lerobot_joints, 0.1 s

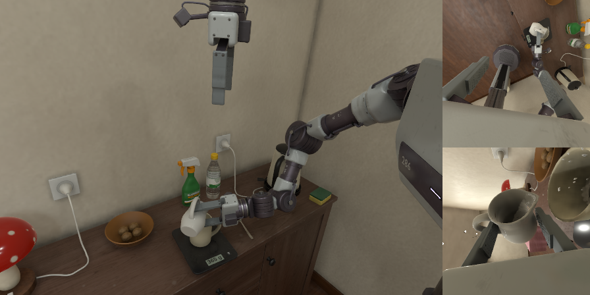R joints 43 38 -117 76 64 -16 -34, 596 -197 171, 94 32 -11, -4 -24 -97, 71. L joints 150 -16 -146 73 -16 74 -159, 511 -66 620, 0 0 -100, 0 -100 0, 104. Torso joints 920. Camera 443 465 754, 11 -89 -44, -99 -14 5
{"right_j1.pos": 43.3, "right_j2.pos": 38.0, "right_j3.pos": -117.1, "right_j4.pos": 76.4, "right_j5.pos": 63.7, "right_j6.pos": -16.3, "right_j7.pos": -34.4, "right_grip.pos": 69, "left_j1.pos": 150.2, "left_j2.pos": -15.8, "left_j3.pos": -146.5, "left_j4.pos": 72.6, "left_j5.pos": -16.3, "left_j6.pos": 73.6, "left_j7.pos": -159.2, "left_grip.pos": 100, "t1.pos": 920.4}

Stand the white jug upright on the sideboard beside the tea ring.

{"right_j1.pos": 46.0, "right_j2.pos": 38.5, "right_j3.pos": -119.3, "right_j4.pos": 80.4, "right_j5.pos": 61.4, "right_j6.pos": -21.3, "right_j7.pos": -42.3, "right_grip.pos": 54, "left_j1.pos": 150.3, "left_j2.pos": -15.7, "left_j3.pos": -146.4, "left_j4.pos": 72.8, "left_j5.pos": -16.3, "left_j6.pos": 73.5, "left_j7.pos": -159.2, "left_grip.pos": 100, "t1.pos": 921.4}
